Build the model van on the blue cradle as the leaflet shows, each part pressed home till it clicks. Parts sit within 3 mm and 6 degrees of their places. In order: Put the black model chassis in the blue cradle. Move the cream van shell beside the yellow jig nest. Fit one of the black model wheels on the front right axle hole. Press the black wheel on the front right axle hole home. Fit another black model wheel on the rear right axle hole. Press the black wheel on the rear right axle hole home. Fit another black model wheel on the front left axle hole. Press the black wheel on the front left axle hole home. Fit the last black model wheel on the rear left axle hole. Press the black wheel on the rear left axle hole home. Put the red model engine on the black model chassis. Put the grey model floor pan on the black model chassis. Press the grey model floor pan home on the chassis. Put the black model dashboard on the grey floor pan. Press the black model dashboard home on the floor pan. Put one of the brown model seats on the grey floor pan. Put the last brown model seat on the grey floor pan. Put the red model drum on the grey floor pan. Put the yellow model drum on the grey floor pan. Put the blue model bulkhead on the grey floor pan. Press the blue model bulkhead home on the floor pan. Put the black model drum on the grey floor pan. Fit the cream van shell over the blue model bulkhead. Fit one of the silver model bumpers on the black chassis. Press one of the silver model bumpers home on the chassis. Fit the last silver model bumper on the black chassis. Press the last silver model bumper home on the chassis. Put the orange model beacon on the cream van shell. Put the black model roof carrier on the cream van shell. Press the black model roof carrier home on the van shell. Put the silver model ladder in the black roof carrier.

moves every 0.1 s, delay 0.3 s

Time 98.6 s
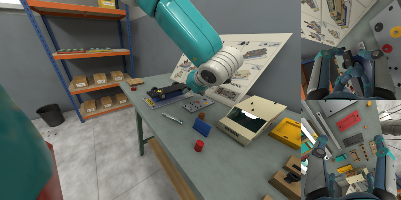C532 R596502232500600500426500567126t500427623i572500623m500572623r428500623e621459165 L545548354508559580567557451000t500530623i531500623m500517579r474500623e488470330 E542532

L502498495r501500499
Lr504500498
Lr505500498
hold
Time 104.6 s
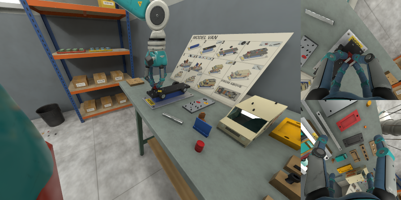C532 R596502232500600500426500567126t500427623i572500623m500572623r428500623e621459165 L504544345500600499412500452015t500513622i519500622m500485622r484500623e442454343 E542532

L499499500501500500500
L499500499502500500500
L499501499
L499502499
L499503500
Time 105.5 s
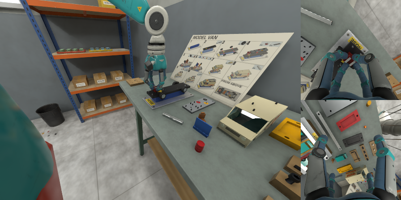C532 R596502232500600500426500567126t500427623i572500623m500572623r428500623e621459165 L504546346500600501412501452015t500513622i519500622m500485622r484500623e442455343 E542532

L499501499
L500500499
hold
hold
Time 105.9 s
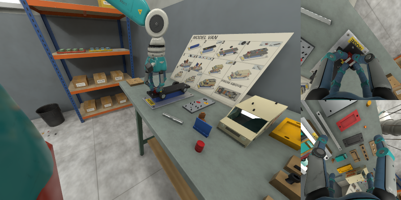C532 R596502232500600500426500567126t500427623i572500623m500572623r428500623e621459165 L504547346500600501412501452015t500513622i519500622m500485622r484500623e442456344 E542532

L499502499
L499504499
L499506499
L499508500500500501500
L499510500
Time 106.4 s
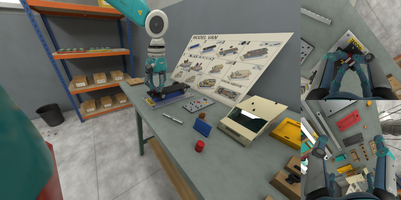C532 R596502232500600500426500567126t500427623i572500623m500572623r428500623e621459165 L504548346500600501412501452015t500513622i519500622m500485622r484500622e443456344 E542532

L499512499
hold
hold
hold
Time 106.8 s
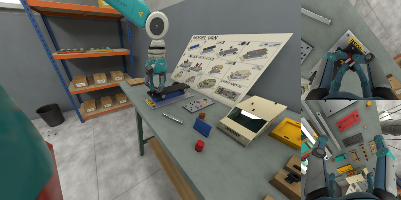C532 R596502232500600500426500567126t500427623i572500623m500572623r428500623e622459166 L505548346500600502412501452015t500513622i518500621m500485622r484500622e443457344 E542532

L499504499t500483490i476500486m500524485r525500484
L499499499t500499500i499500500m500501500r501500500
L499499499t500502500i501500500m500499500r499500500
L499499499t500502500i502500500m500498500r498500500
Lt500503499i502500499m500498499r498500499
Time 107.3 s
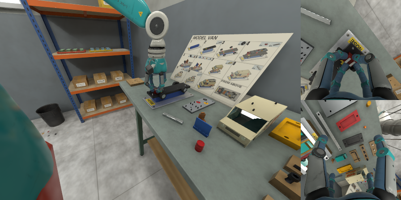C532 R596502232500600500426500567126t500427623i572500623m500572623r428500623e621459165 L504548346499600502412500452017t500514622i519500622m500484622r483500623e443456344 E542532

Lt500508500i506500500m500494500r494500500
Lt500508501i507500501m500493501r493500500
Lt500506501i504500501r495500500
L500497500t500505501i503500501m500495501r495500500
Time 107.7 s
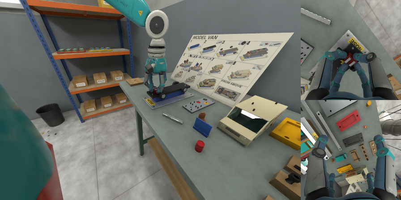C532 R596502232500600500426500567126t500427623i572500623m500572623r428500623e621459165 L504548345499600501412500452025t500519622i523500622m500480622r480500623e443456344 E542532

L502488499t500512500i510500500m500488500r488500500e502491498
L507479498500498500500t500520500i519500500m500481500r481500500e504487497
L520482496500492500500t500525500i525500500m500475500r475500500
L534491494500486500500t500522500i522500500m500477500r477500500
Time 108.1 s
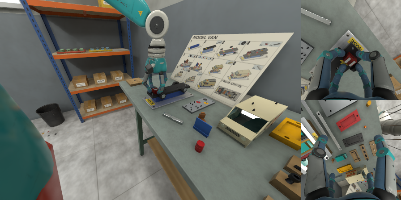C532 R596502232500600500426500567126t500427623i572500623m500572623r428500623e621459165 L505546345499600501412500452043t500528623i529500623m500472623r472500623e443455343 E542532

L544499492500480499500
L548504491500475499500
L548507491499472499500
L547508491499472499500
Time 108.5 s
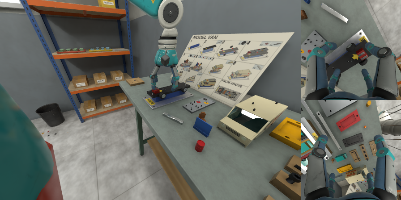C532 R596501232500600500426500567126t500427623i572500623m500572623r428500623e621459165 L518542343500600501423500436096t500555624i555500623m500446624r446500623e454454342 E542532

L544509492500475500500
L539509493500479500500
L532511494500484499500
L524513495500489499500
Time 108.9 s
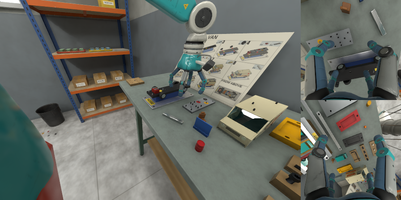C532 R596501232500600500426500567126t500427623i572500623m500572623r428500623e621459165 L539546340499600500455500411100t500557623i557500623m500443623r443500623e474460337 E542532

L514514497501494499500
L506513498
L502508499
L500502500500500500500
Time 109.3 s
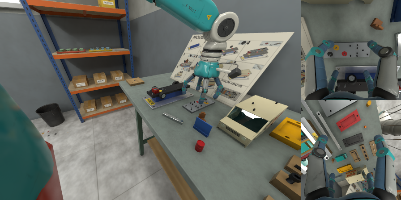C532 R596501232500600500426500567126t500427623i572500623m500572623r428500623e621459165 L550551338500600500472500404100t500557623i557500623m500443623r443500623e484467332 E542532

hold
hold
L499503499t500494500i496500500m500504500r504500500
L498507499t500493500i495500500r505500500
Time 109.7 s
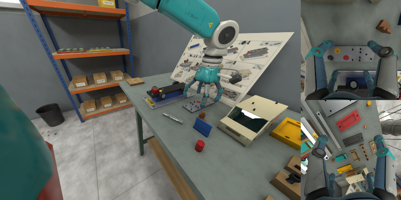C532 R596501232500600500426500567126t500427623i572500623m500572623r428500623e621459165 L550554338500600500473500404100t500557623i557500623m500443623r443500623e485469332 E542532

L498511499t500495500i495500500m500504500r505500500
L499512499i495500500m500504500r505500500e504505497
L500510499i495500500m500505500r505500500e504505497
L500507500t500499500i495500500r505500500
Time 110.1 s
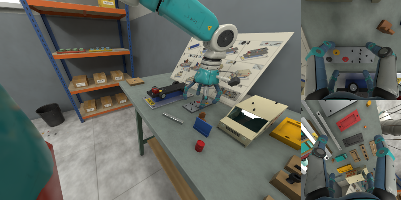C532 R596501232500600500426500567126t500427623i572500623m500572623r428500623e621459165 L550557337500600500472500404091t500551623i553500623m500447623r447500623e486471332 E542532

L499506499t500498500i495500500m500505500r505500500
L500503500t500497500i495500500m500505500r505500500
Lt500497500i495500500m500505500r505500500
L499502499t500497500i495500500m500505500r505500500
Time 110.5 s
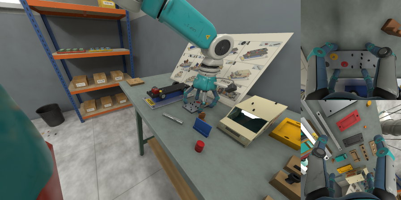C532 R596502232500600500426500567126t500427623i572500623m500572623r428500623e621459165 L550562338500600500472500404085t500550623i547500623m500451623r452500623e487473331 E542532

Lt500497500i495500500m500505500r505500500
Lt500496500i495500500m500505500r505500500
Lt500496500i495500500m500505500r505500500
Lt500495500i500500501m500501500r505500500
Lt500493499i489500499m500511499r511500499
Lt500478494i468500491m500532491r532500491
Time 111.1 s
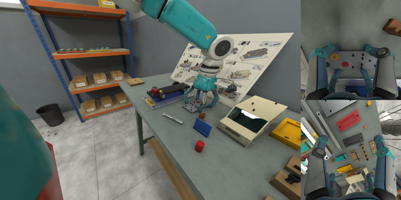C532 R596502232500600500426500567126t500427623i572500623m500572623r428500623e621459165 L550562338500600500472500404075t500544624i544500623m500455623r456500623e487474331 E542532

Lt500466487i452500477m500548478r547500478
Lt500464485i451500474m500549475r549500475
hold
Lt500466486
Li453500475
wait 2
L498489499
L497475500
L492463505
